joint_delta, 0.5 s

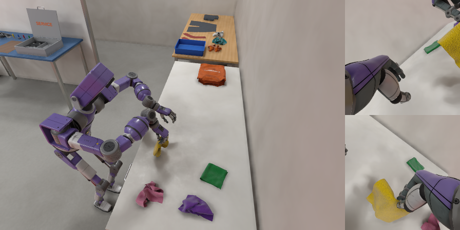R joints 118 6 -79 85 -119 92 -110, 541 97 967, -18 -2 -98, 98 10 -18, 0, tips 14 36 125, 21 49 125, 8 52 126, -13 47 122. L joints 69 84 -51 130 21 -49 68, 525 317 932, 42 6 -91, -91 3 -42, 40, tips 15 -20 124, 21 -75 125, 4 -74 125, -12 -75 122. Torso joints 372. Base. Camera 897 -719 1956, -24 71 -66, 94 34 2

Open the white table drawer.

Rt506539480i498479489m497487493r500501500 L500500500500500500500501t500501500m500500500r500500500
